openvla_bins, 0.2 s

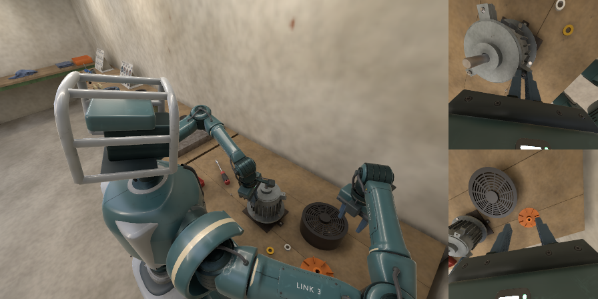R 405 230 650, 9 78 62, 51 50 -70, 50. L 126 205 857, 25 68 69, -54 69 -49, 10. Base. Camera 869, -10 -79 -61

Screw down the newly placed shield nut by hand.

128 128 128 128 128 128 115 128 128 128 128 130 129 16 128 128 128
